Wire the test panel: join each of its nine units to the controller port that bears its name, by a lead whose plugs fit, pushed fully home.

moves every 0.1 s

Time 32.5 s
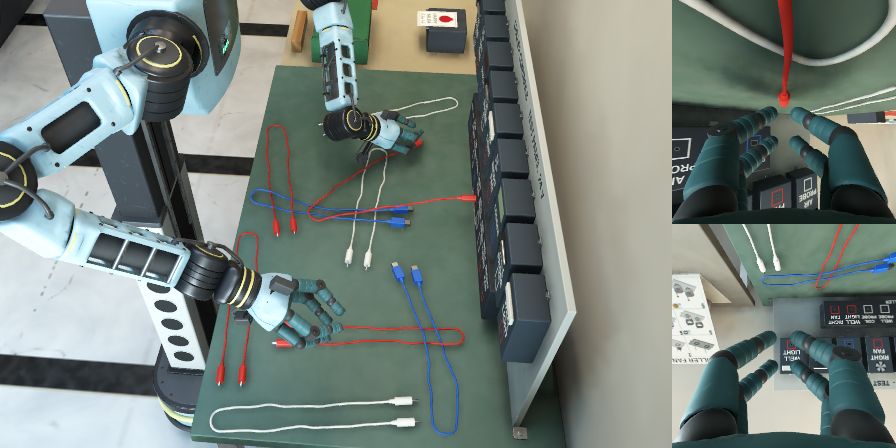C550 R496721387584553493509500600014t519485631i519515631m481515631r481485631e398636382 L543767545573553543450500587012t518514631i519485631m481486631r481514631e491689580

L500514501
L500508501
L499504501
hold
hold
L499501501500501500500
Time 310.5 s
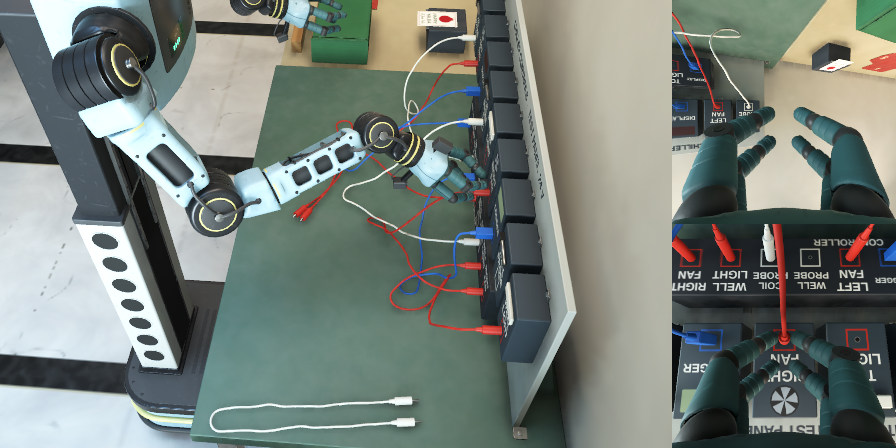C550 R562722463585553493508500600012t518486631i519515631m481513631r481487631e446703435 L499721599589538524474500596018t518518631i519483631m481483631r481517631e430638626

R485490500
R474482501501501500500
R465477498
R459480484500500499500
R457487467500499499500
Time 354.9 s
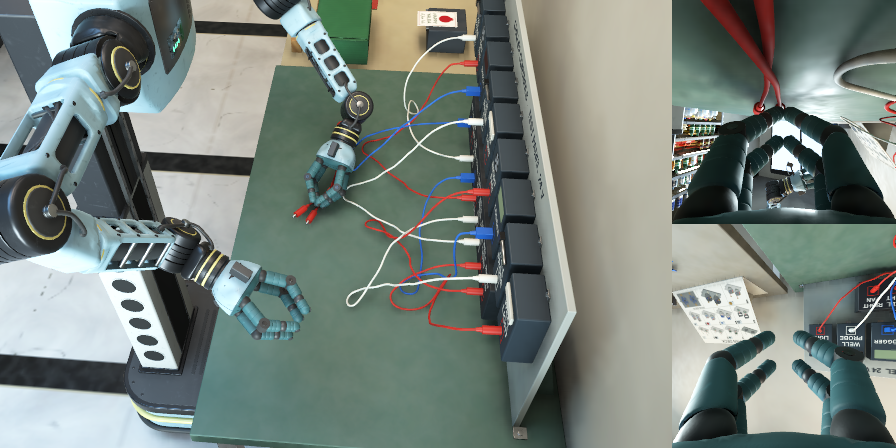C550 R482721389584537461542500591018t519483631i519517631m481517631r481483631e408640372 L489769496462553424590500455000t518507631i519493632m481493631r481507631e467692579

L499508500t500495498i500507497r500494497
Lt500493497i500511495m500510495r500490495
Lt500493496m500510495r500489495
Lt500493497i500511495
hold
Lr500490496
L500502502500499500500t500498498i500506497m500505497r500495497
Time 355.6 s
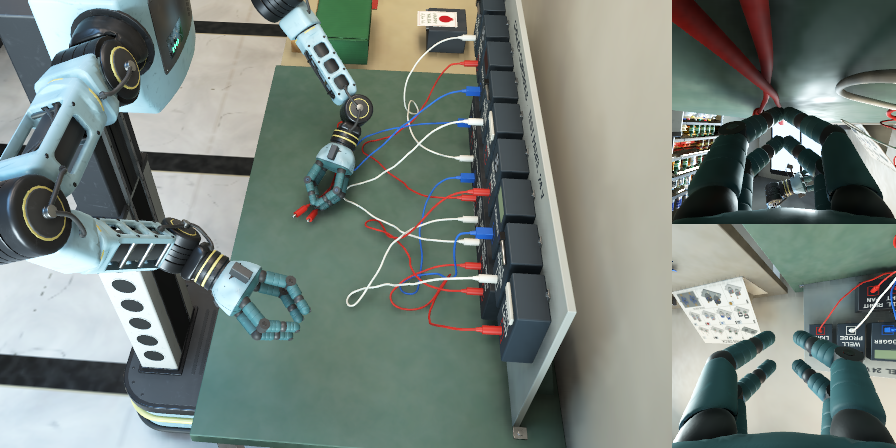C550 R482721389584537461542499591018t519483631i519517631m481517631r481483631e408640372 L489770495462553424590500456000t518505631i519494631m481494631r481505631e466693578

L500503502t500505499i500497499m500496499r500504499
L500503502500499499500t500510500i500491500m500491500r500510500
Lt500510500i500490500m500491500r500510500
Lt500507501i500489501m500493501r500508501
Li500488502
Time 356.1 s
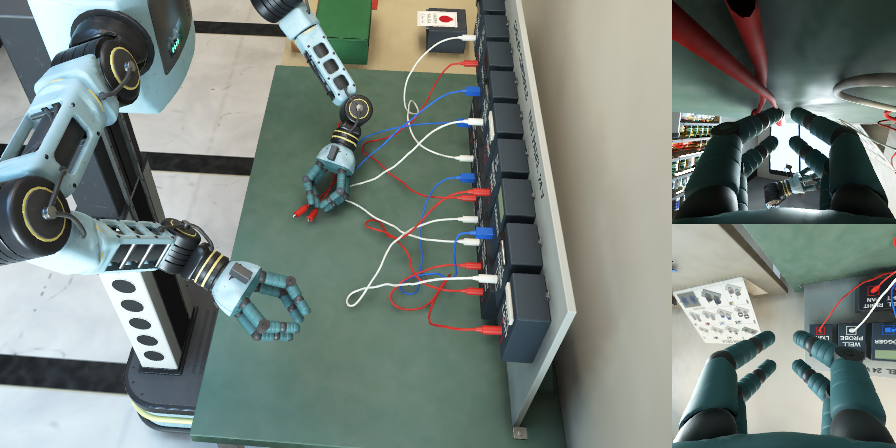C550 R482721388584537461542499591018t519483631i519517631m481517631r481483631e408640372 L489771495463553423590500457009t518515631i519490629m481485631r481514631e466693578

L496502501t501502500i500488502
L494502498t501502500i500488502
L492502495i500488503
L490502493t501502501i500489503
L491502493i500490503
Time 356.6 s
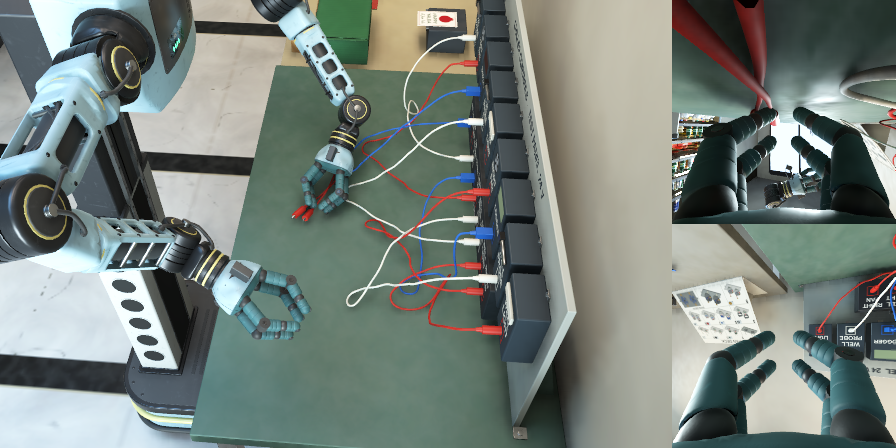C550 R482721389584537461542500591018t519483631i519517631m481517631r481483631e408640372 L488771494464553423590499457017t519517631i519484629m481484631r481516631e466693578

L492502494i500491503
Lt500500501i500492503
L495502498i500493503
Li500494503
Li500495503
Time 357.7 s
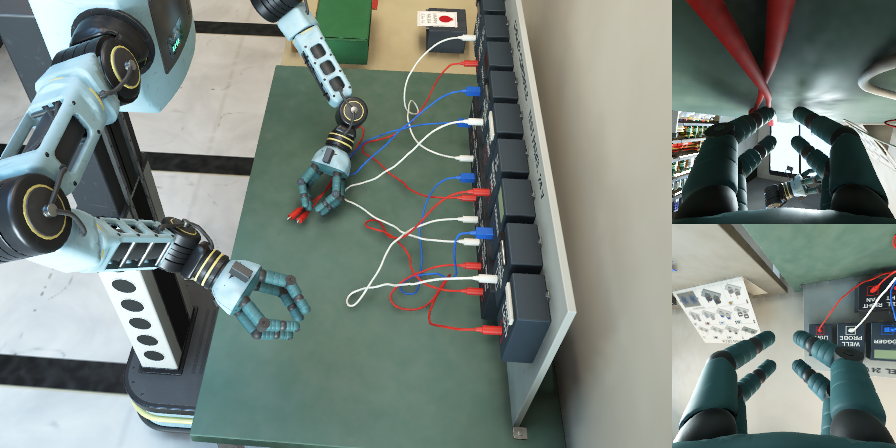C550 R482721389584537461542500591018t519483631i519517631m481517631r481483631e408640372 L487770493463553424590500457018t519516631i519482632m481484631r481516631e466693578

hold
Lt500494500i500499501m500505500r500495500
L497502499t500495500i500501500
L497501499t500495500r500495500
Lt500495500m500505500r500495500
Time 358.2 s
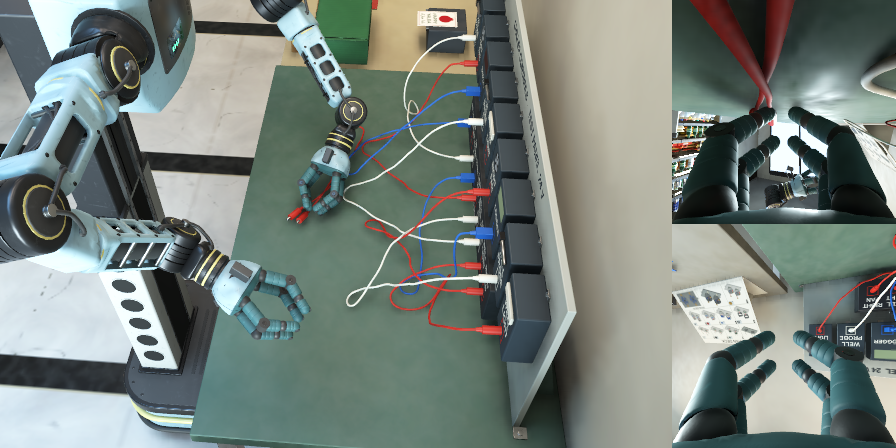C550 R482721389584537461542500591018t519483631i519517631m481517631r481483631e408640372 L486770493463553424590500457012t519512631i519483631m481489631r481511631e466693578

Lt500495500m500505500r500495500
Lt500495500m500505500r500495500
Lt500495500m500505500r500495500
Lt500495500m500505500r500495500
Lt500495500m500505500r500494500
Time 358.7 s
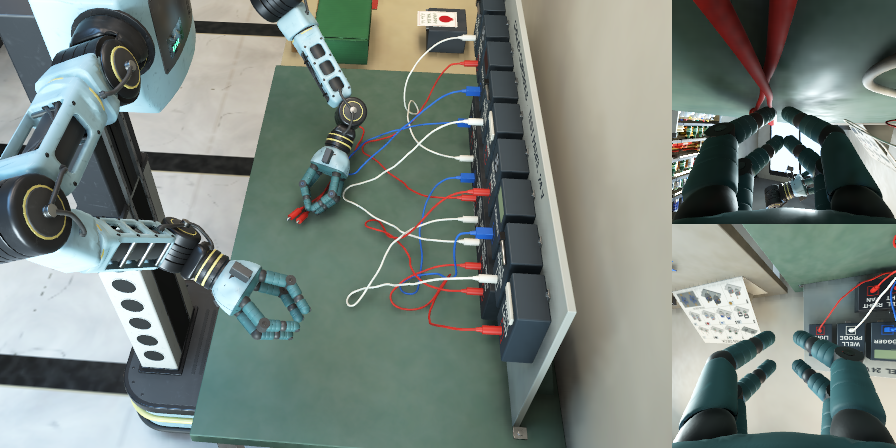C550 R482721389584537461542500591018t519483631i519517631m481517631r481483631e408640372 L486770493463553424590500457004t519504631i519484631m481493632r481507632e466693578

Lt500495500m500506499r500493499
L499500500t500497499i500505499m500507497r500493497
Lt500494497i500511497m500512494r500488494
Lt500495497i500512497m500513494r500487494
Lm500513494r500487494
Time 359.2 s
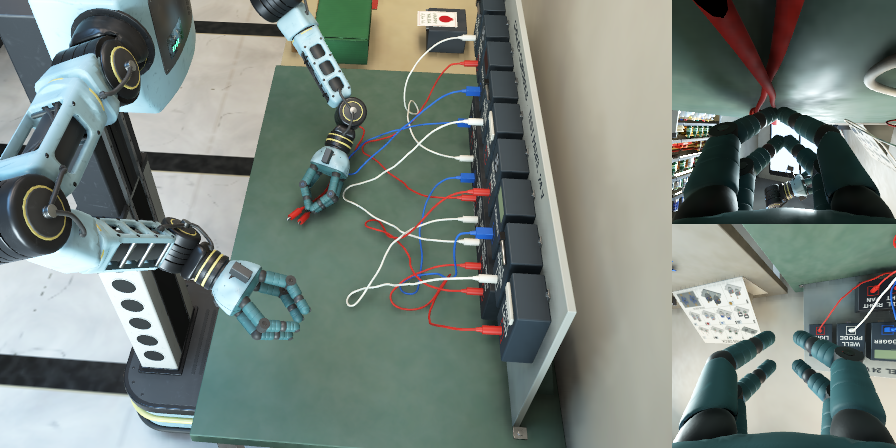C550 R482721389584537461542499591018t519483631i519517631m481517631r481483631e408640372 L486770492463553424590500457000t519499630i519487631m481494632r481505632e466693578

Lt500496498i500509497
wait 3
Lt500499499i500507497m500510495r500490495
Lt500506500i500503499m500501497r500499497
Lt500513501i500499500m500493499r500507499
Lt500514501i500497501m500491499r500509499
Lt500510501
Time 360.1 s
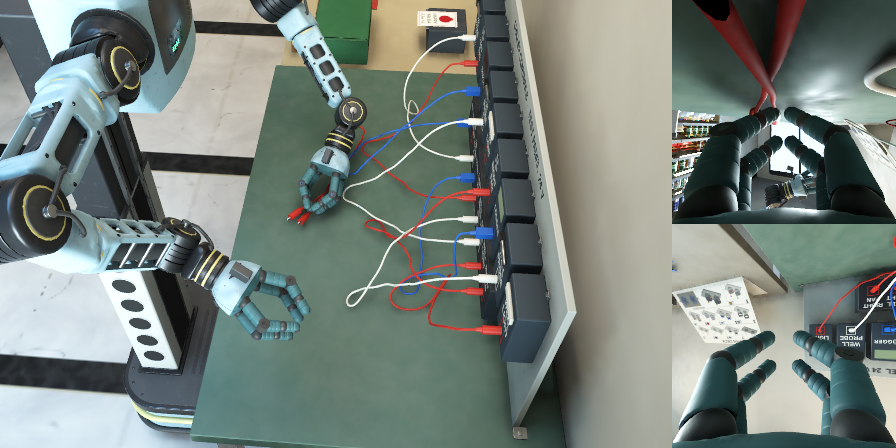C550 R482721389584537461542500591018t519483631i519517631m481517631r481483631e408640372 L486770492463553424590500457006t519510631i519487630m481490631r481510631e466693578

Li500497501
Li500497501m500498500
Li500496501
hold
hold
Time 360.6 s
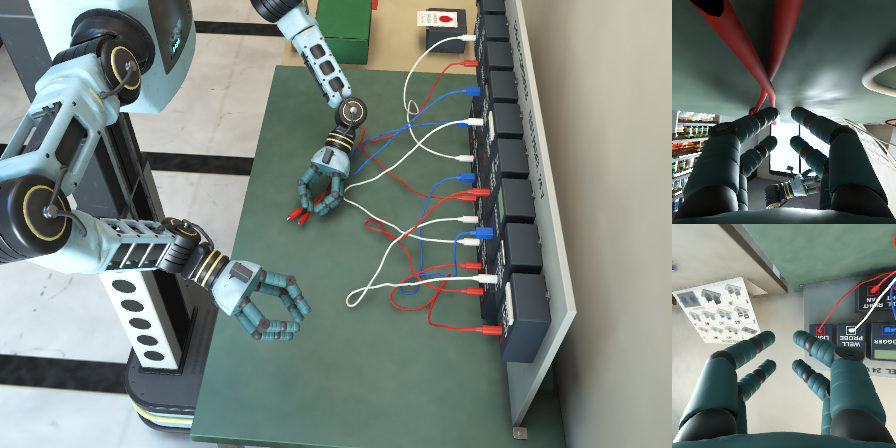C550 R482721389584537461542499591018t519483631i519517631m481517631r481483631e408640372 L486770492463553424590500457012t519515631i519486631m481485631r481515631e466693578

Li500496501
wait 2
L499495501
L498489501i500496502
L498480502
L499473503i500501500
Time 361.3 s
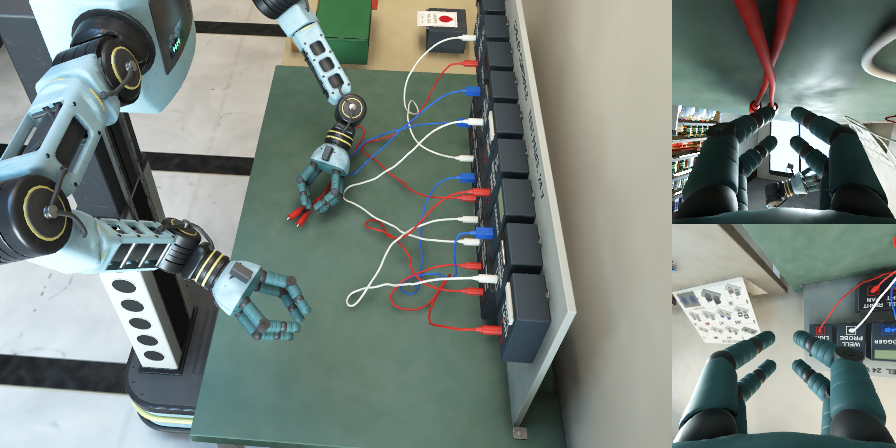C550 R482721389584537461542499591018t519483631i519517631m481517631r481483631e408640372 L486767492464553424590500457016t519515631i519483632m481485631r481515631e466692581

L500470505
L500471506499501501500i500503499
L501475506
L500481505
L500488503
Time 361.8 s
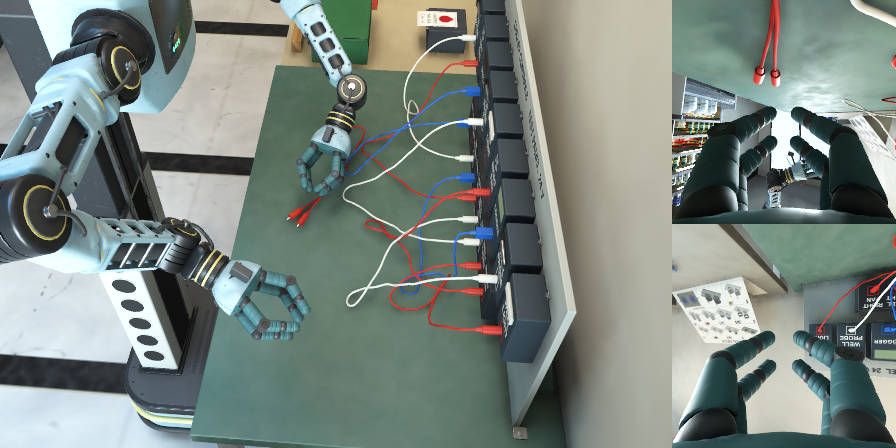C550 R482721389584537461542500591018t519483631i519517631m481517631r481483631e408640372 L487756494463553424590500456013t519515631i519485631m481485631r481515631e467686588

hold
L499497501
hold
hold
hold
hold
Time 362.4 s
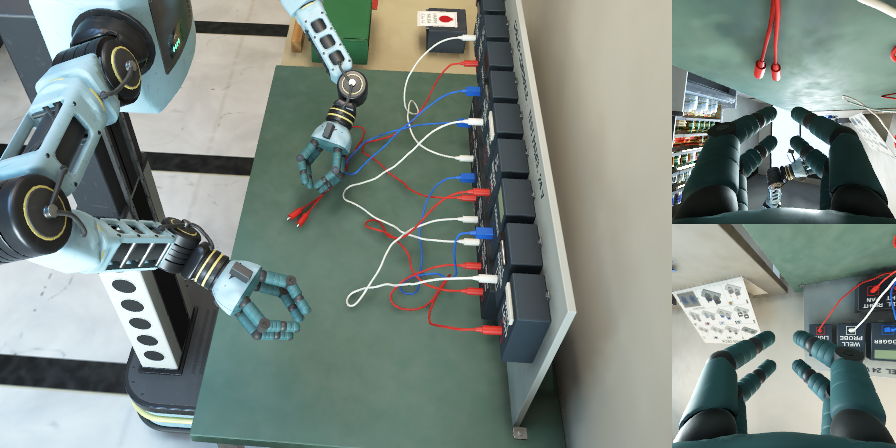C550 R482721389584537461542500591018t519483631i519517631m481517631r481483631e408640372 L487754495463552424590500456013t519515631i519485631m481485631r481515631e468686589

L497503497503500498500
L494506494507501497500
L491509490510501495500
L489511487513502494500
L487514485515502492500
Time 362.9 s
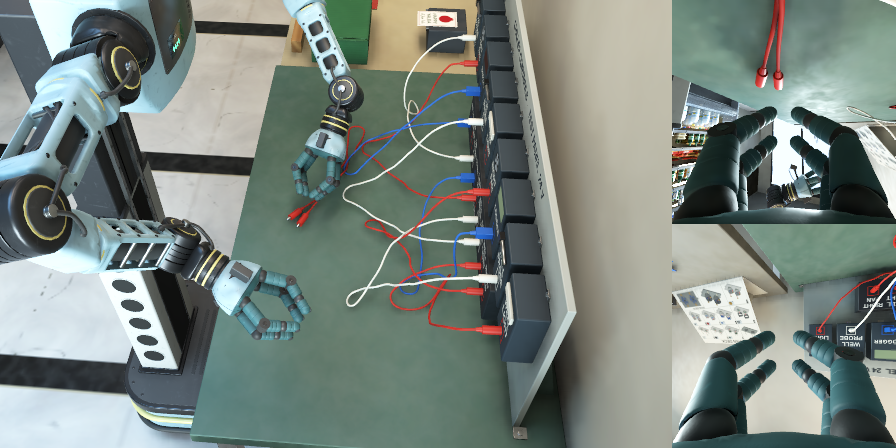C550 R482721389584537461542500591018t519483631i519517631m481517631r481483631e408640372 L484758491465564432589500455013t519515631i519485631m481485631r481515631e470684587

L487515484516502491500
L488515485515502491500
L489515487513501493500
L491515491510501495500
L494516495507501496500
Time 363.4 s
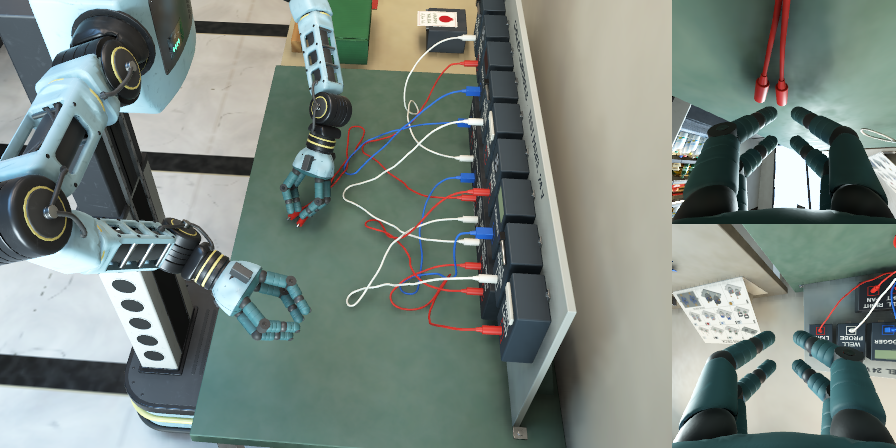C550 R482721389584537461542499591018t519483631i519517631m481517631r481483631e408640372 L479766485471579447588500453013t519515631i519485631m481485631r481515631e477681578

L497515498m500501500
L498512500
L499507501
L499503500500499500500
L503501499500497500500
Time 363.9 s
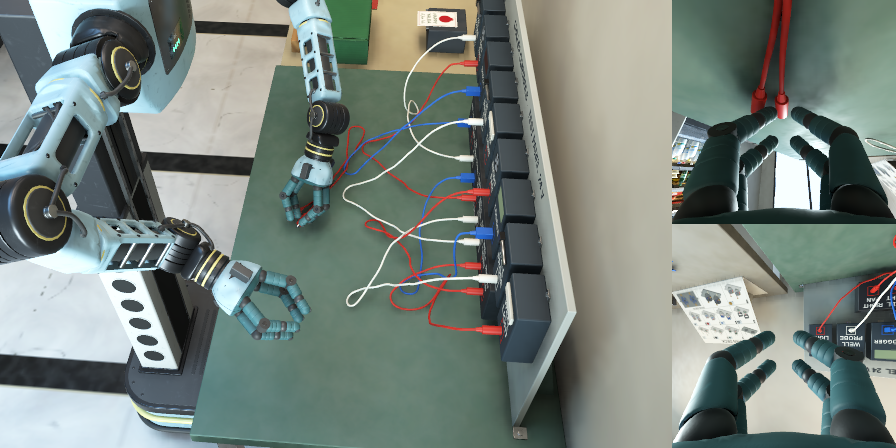C550 R482721389584537461542500591018t519483631i519517631m481517631r481483631e408640372 L479770485472581448588500453013t519515631i519485631m481486631r481515631e477683575

L507501498500495500500
L510501497500493500500
L511501496500493500500
L511501496500492500500
L510500497500493500500
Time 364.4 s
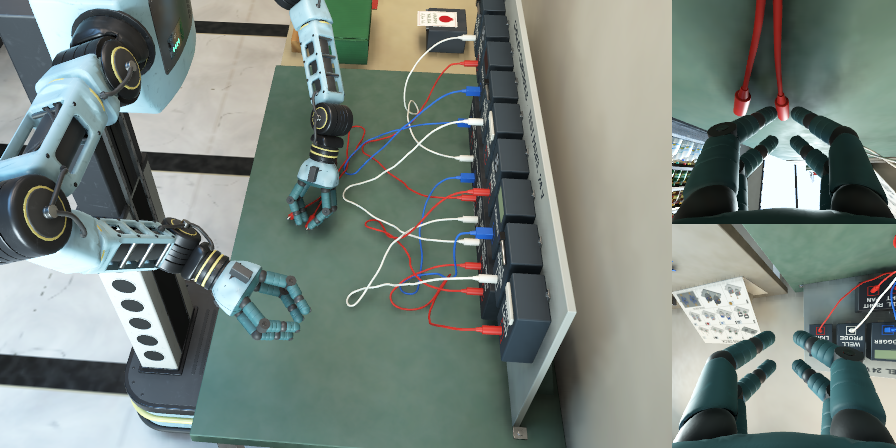C550 R482721389584537461542500591018t519483631i519517631m481517631r481483631e408640372 L484770483477581446592500462013t519515631i519485631m481486631r481515631e477683573

L506495498500495500500
L503488500499497500500
L501480505495499501500
L501476510490499503500
L502475514484499505500
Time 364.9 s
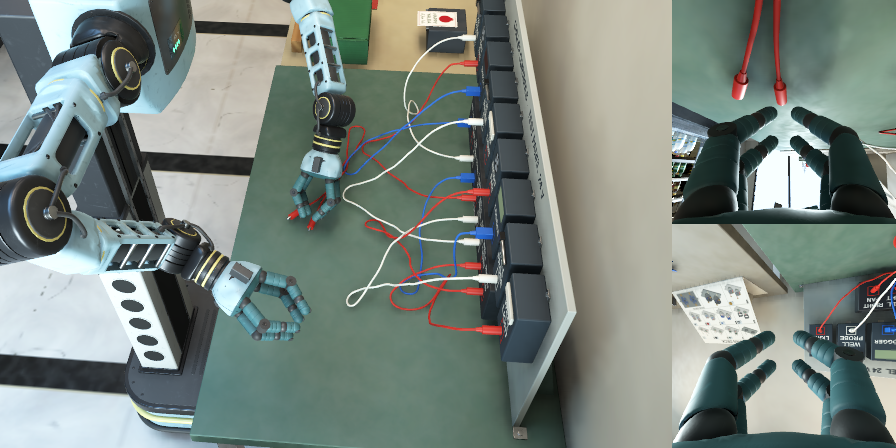C550 R482721389584537461542499591018t519483631i519517631m481517631r481483631e408640372 L486764484478577440594500465013t519515631i519485631m481486631r481515631e477681578

L503477516481499507500
L504480516481499507500
L504483515482500506500
L503487511485500504500
L502490509489500503500
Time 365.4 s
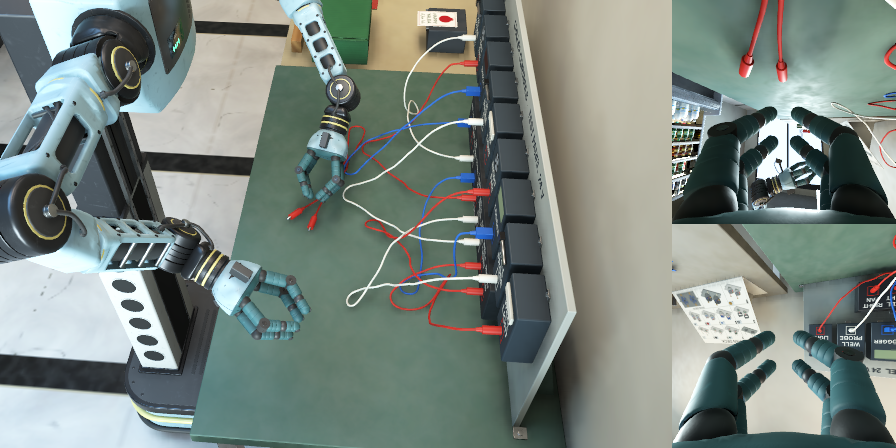C550 R482721389584537461542500591018t519483631i519517631m481517631r481483631e408640372 L487755489472557423594500466013t519515631i519485631m481486631r481515631e468686588

L501494506493499502500
hold
hold
hold
hold
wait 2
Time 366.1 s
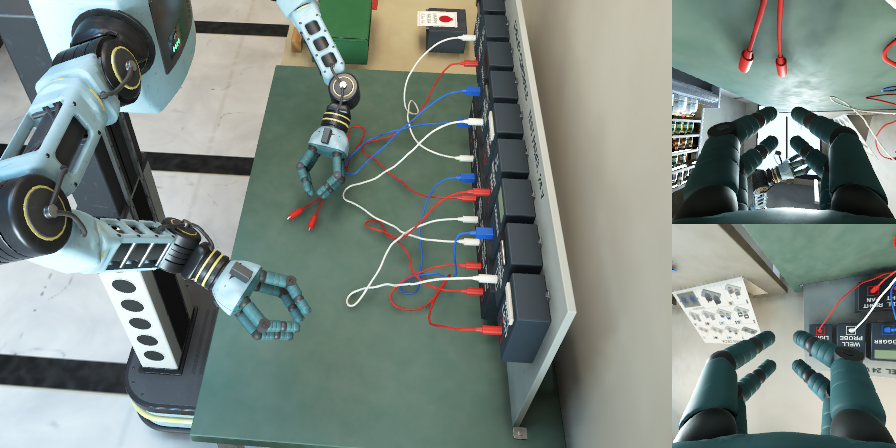C550 R482721389584537461542500591018t519483631i519517631m481517631r481483631e408640372 L488754490472553420594500467013t519515631i519485631m481486631r481515631e466687589

L497508500
L496517499500498500500
L495526497500497500500
L495529497500497500500
L496528497500498500500
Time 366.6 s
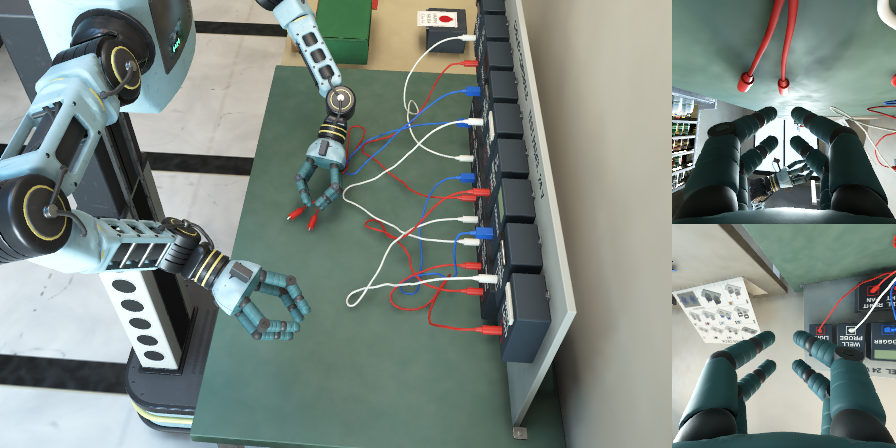C550 R482721389584537461542500591018t519483631i519517631m481517631r481483631e408640372 L486763489474553419595500470013t519515631i519485631m481486631r481515631e464691586

L497525498500498500500
L498520499
L498514500
L499508501
L499504501
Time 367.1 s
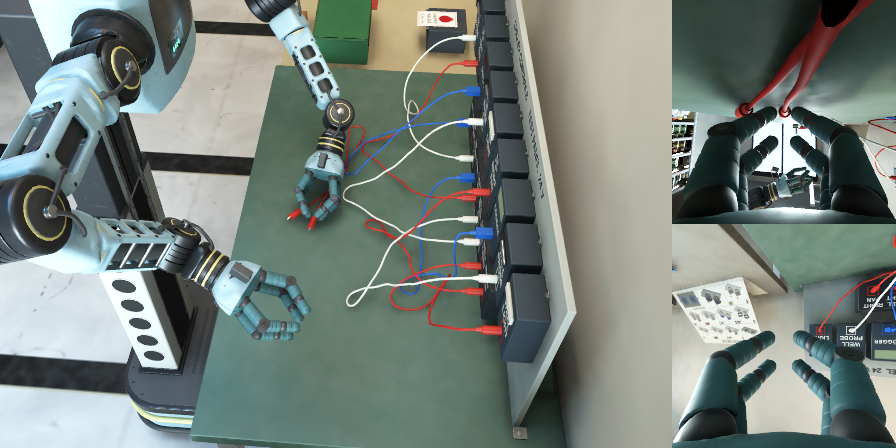C550 R482721389584537461542500591018t519483631i519517631m481517631r481483631e408640372 L486770488475553419596500471013t519515631i519485631m481486631r481515631e462695581

hold
hold
Lt500499500
hold
hold
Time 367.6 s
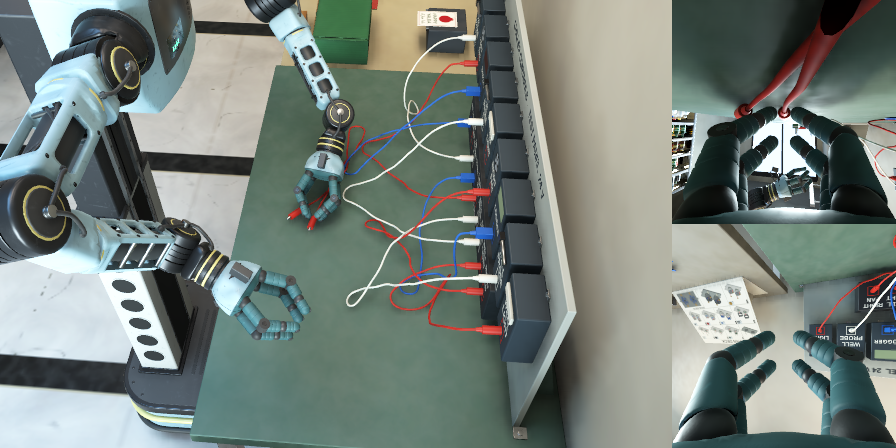C550 R482721389584537461542500591018t519483631i519517631m481517631r481483631e408640372 L486770488475553419596500471013t518514631i519485631m481486631r481515631e462695581

hold
Lt500497500i500503500m500502500r500497500
Lt500494500i500505500m500505500r500495500
L500501502r500495500
L500501502t500499500i500501500m500505500r500495500
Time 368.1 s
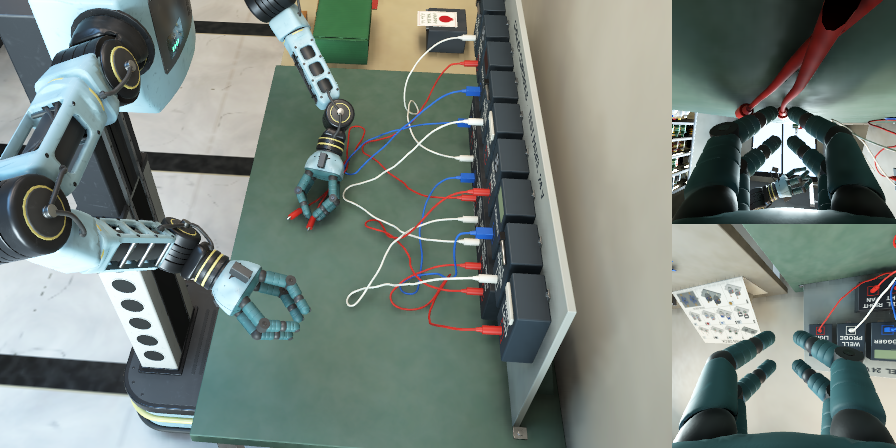C550 R482721389584537461542500591018t519483631i519517631m481517631r481483631e408640372 L486770488475553419596500471009t518511632i519486632m481490631r481511631e462695581

Li500501499m500505500r500495500
Lt500501499m500505500r500495500
Lt500496498i500505498m500501499r500498499
Lt500493498i500510497m500505497r500495497
Lt500492497i500511496m500506496r500493496
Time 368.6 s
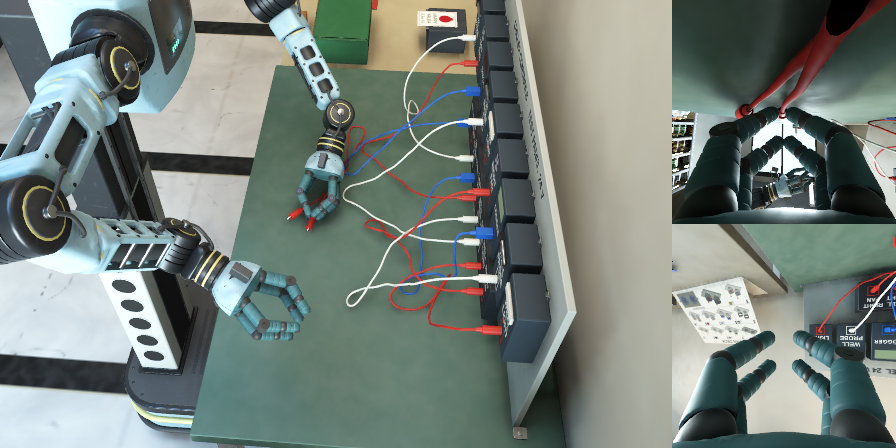C550 R482721389584537461542499591018t519483631i519517631m481517631r481483631e408640372 L486771488475553419596500471004t518508630i519488631m481493630r481507630e462695581

hold
Li500509497m500507497r500493497
hold
L499499501500500500500
L499495501
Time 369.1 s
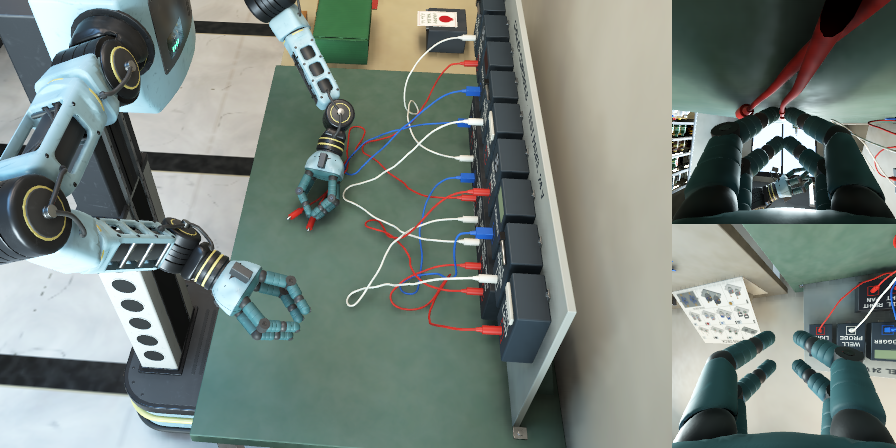C550 R482721389584537461542500591018t519483631i519517631m481517631r481483631e408640372 L486770488475553419596501471002t518508630i519489631m481494630r481506630e462695581

L500487501t500496499i500508497m500505498r500495498
L500475502t500498500i500505498m500503499r500497499
L500464503m500502499r500498499
L506459514500496500500
L513459527500490500500r500497498
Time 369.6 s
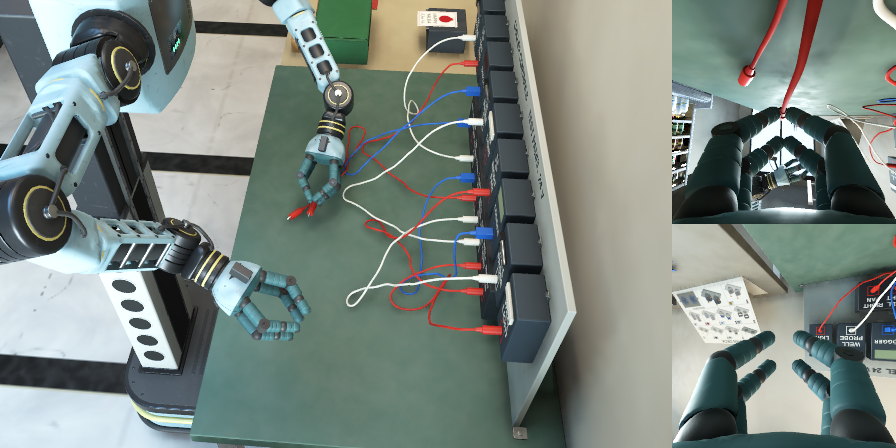C550 R482721389584537461542499591018t519483631i519517631m481517631r481483631e408640372 L488758491477553419596500474003t518509631i519489631m481493630r481507630e464690588

L521467542499482500500t500496498i500506498m500505498r500495498
L527477552499475500500t500495498i500507497r500494498
L528486556499470500500i500508497m500506498
L527491553499467500500t500495498i500509496m500507497r500493497
L524494548500466500500
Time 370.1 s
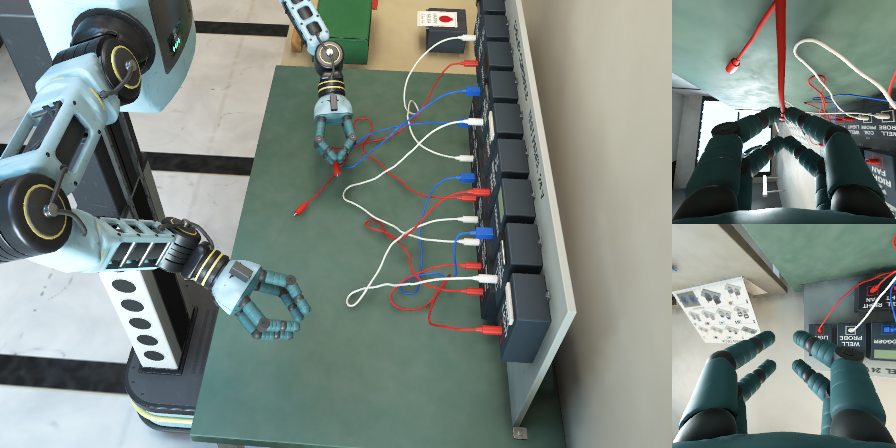C550 R482721389584537461542500591018t519483631i519517631m481517631r481483631e408640372 L500749512511553416599500514002t518508631i519489631m481494630r481506630e455680607

L521496542500466500500
L518496536500466499500
L516497531500466499500
L514497527500466499500
L513497526500466500500
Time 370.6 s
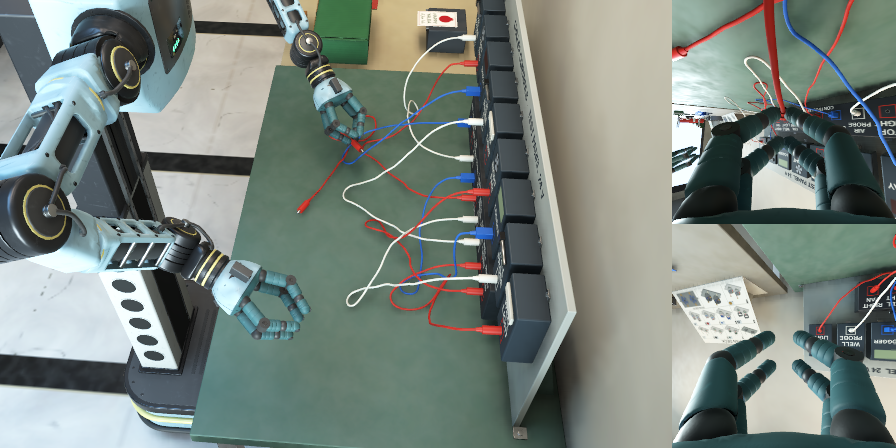C550 R482721389584537461542500591018t519483631i519517631m481517631r481483631e408640372 L509748527551553433580500561002t518508631i519489631m481494630r481506630e446674615

L512497526500466500500
L512497525500466500500
L512497525500466499500
L512498525500466499500
L513500525500466500500
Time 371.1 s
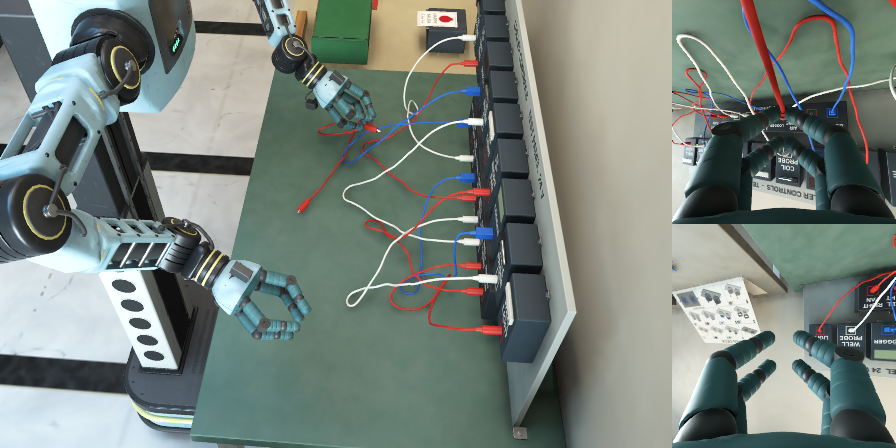C550 R482721389584537461542500591018t519483631i519517631m481517631r481483631e408640372 L516747539578553466540500592002t518508631i519489631m481494630r481506630e445675615

L513504524500467500500
L525508518500473500500
L542512510500481500500
L557512500500490500500
L564509492
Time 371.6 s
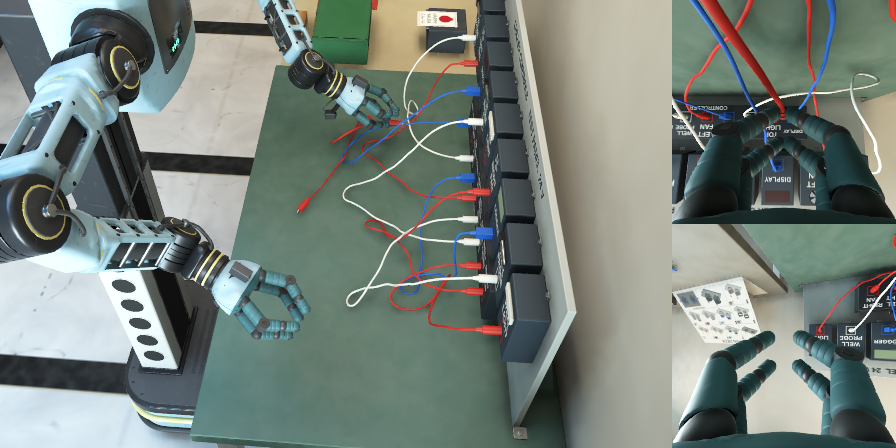C550 R482721389584537461542500591018t519483631i519517631m481517631r481483631e408640372 L532751545584553492509500600002t518508631i519489631m481494630r481506630e449684607

L565506485
L562503481e535510463
L554502479500500500500e533507462
L546501479e529505464
L536501482e523503469
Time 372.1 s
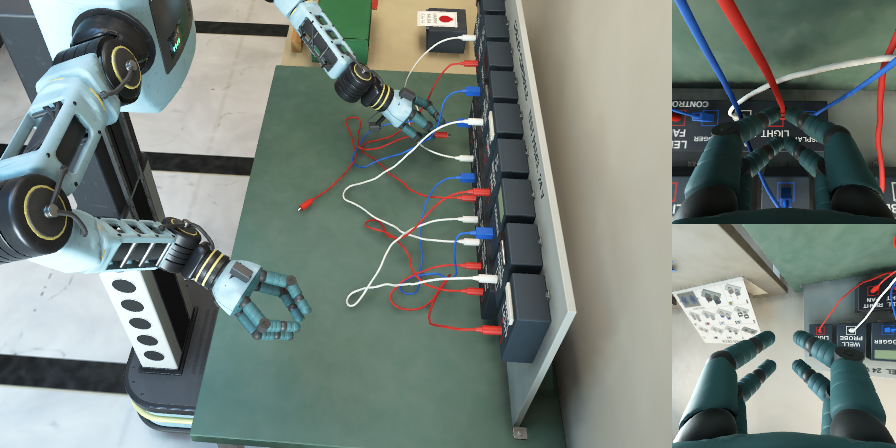C550 R482721389584537461542500591018t519483631i519517631m481517631r481483631e408640372 L557753537584553493508500600002t518508631i519489631m481494630r481506630e462689591

L526500486
L516499491
L508499496
Lt500496499i500506498m500504498r500496498
Lt500497499i500505499m500503499r500497499
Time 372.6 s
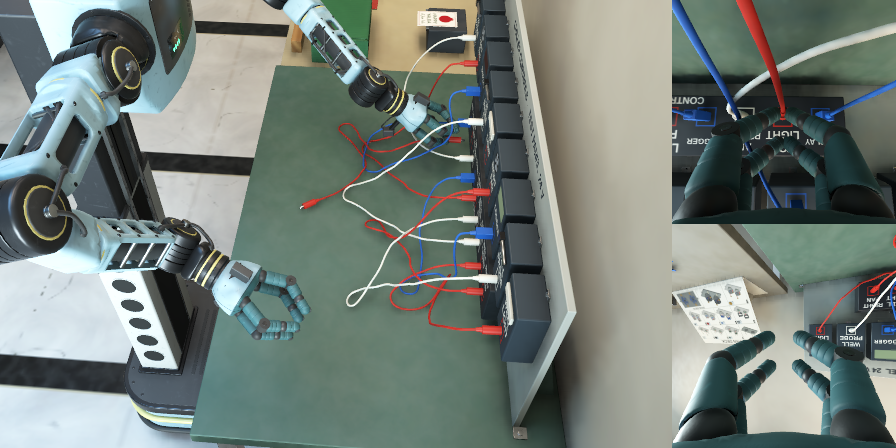C550 R482721389584537461542500591018t519483631i519517631m481517631r481483631e408640372 L563753533584553493508500600003t518508631i519489631m481494630r481506630e467689585

hold
hold
hold
L503500500
L506500500500500499500
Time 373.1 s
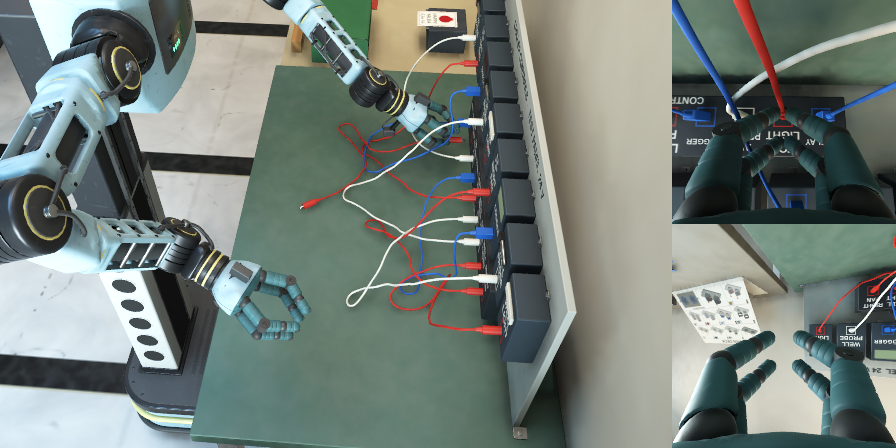C550 R482721389584537461542500591018t519483631i519517631m481517631r481483631e408640372 L563754533584553493508500600003t518508631i519489631m481493630r481507631e467689585

L508499500
L508499500
L508499500
L507499500
L504499501
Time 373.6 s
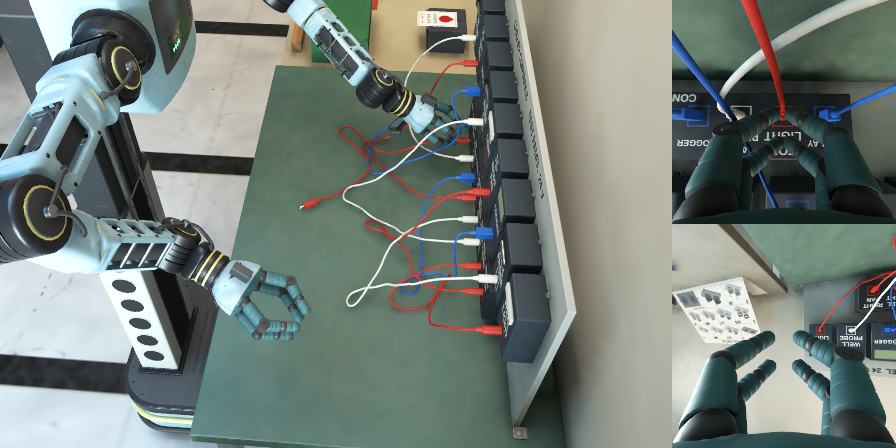C550 R482721389584537461542500591018t519483631i519517631m481517631r481483631e408640372 L567754533585553493508500600003t518508631i519489631m481494630r481507631e469689582

L502499501
hold
Lt500496499i500507497m500505498r500495498
Lr500494498
Lt500495498i500508496m500506497r500494497
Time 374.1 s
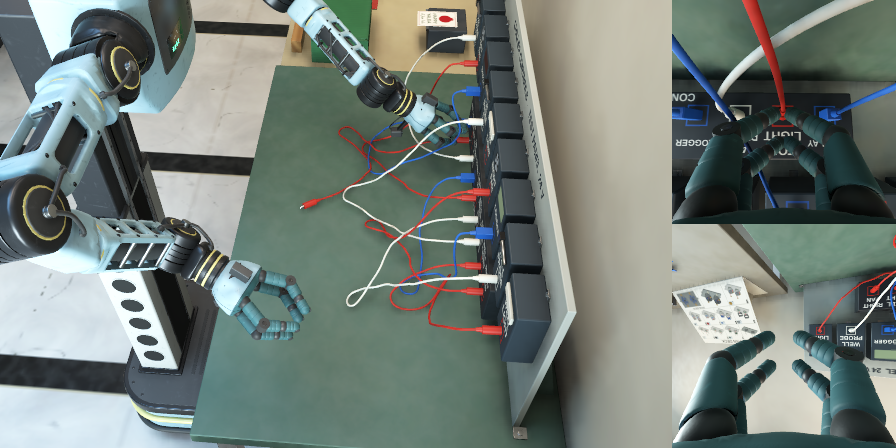C550 R482721389584537461542500591018t519483631i519517631m481517631r481483631e408640372 L567753533585553493508500600002t518508631i519489631m481494630r481506631e469689581

L503499500i500508497
L506498500i500507497m500506498
L509499499t500496498m500505498r500495498
L511500500t500497499i500506498
L512502500500500500500m500504498r500496498
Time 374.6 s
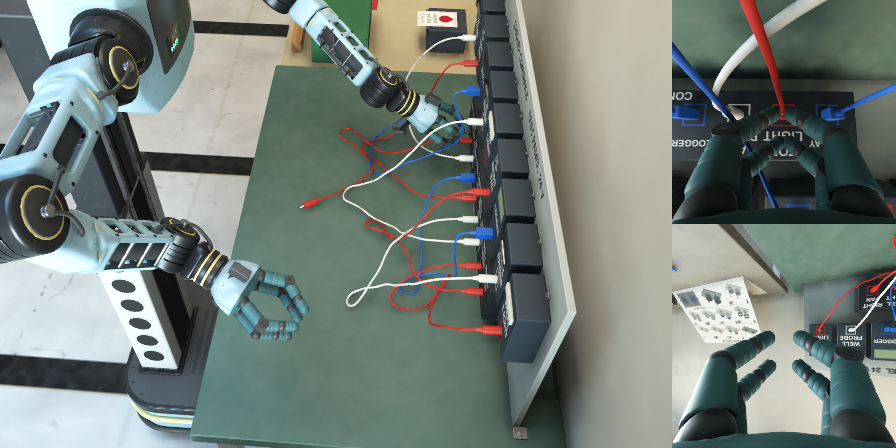C550 R481721389584537461542499591018t519483631i519517631m481517631r481483631e408640372 L569753533585553493508500600002t519507630i519489631m481494630r481506630e470689580

L512502500
hold
hold
Lm500504499r500496499
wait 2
L505501501t500496499i500506498m500505498r500494498
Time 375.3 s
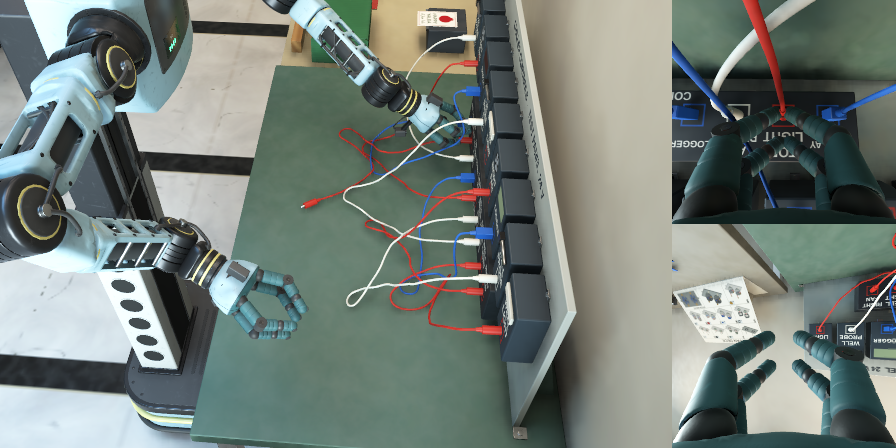C550 R481721389584537461542499591018t519483631i519517631m481517631r481483631e408640372 L569753533584554493509500600002t519508630i519490630m481494631r481507631e471688578

L501500501i500507498r500493497
L498500501m500506497
L496500501t499495498
Li500508497
L497499501
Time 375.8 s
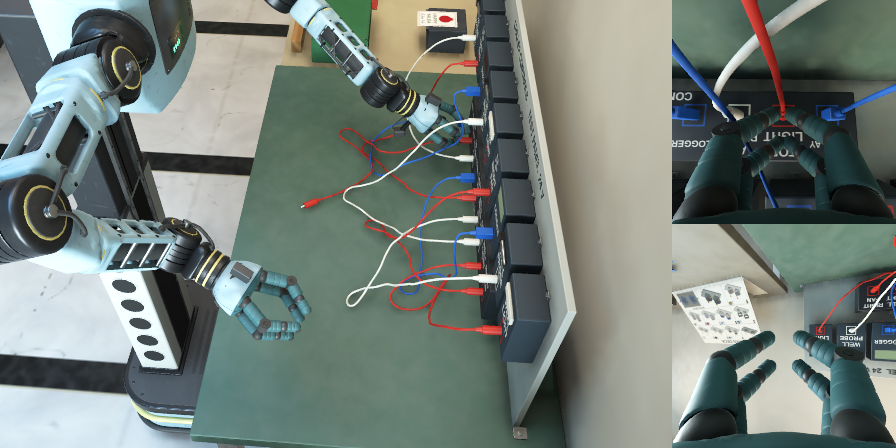C550 R482721389584537461542500591018t519483631i519517631m481517631r481483631e408640372 L569753533584553493509500600002t518508631i519489631m481494630r481506631e470689580

hold
Lt500496499i500507498m500505498r500495498
Lt500497499i500505498m500503498r500496498
Lm500503499
hold
Lt501498499i500504498m500503499r500497499
L498500501t501501499i500501499m500499499r500502499
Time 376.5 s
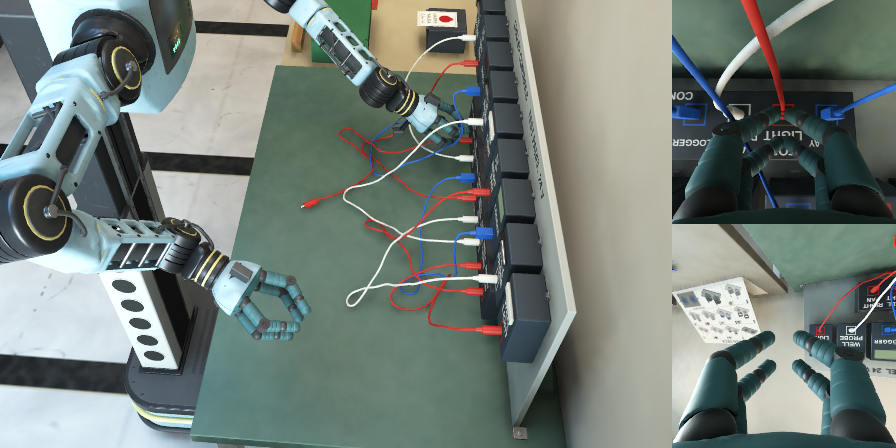C550 R482721389584537461542500591018t519483631i519517631m481517631r481483631e408640372 L568753533585553493508500600002t518508631i519490631m481493631r481506631e469689581

Lt500505500i500497500m500494500r500506500
Lt500506500i500496500m500492500r500507500
Lt500506501m500492501r500506501
Lt500503501m500494501
L496497501t500501500m500495501
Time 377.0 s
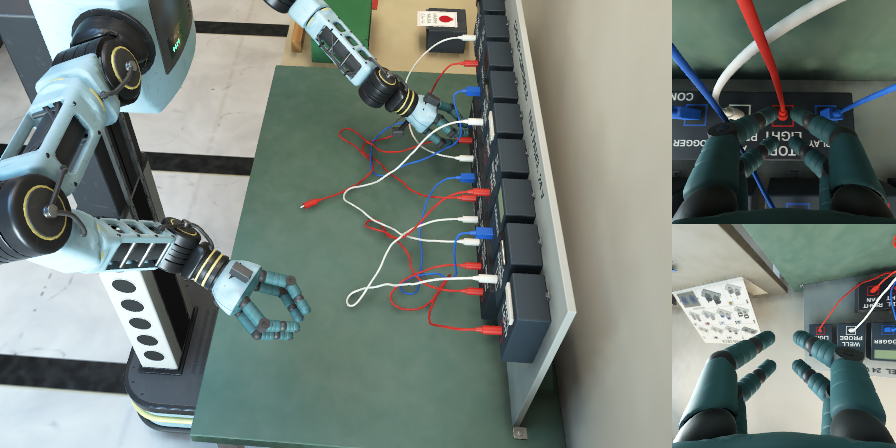C550 R482721389584537461542500591018t519483631i519517631m481517631r481483631e408640372 L568753533585553493508500600012t519514631i519486631m481486631r481513631e469689581

L490493501
L479489502500501500500
L466487504m500500501
L453487505m500502500
L440490506e475496535
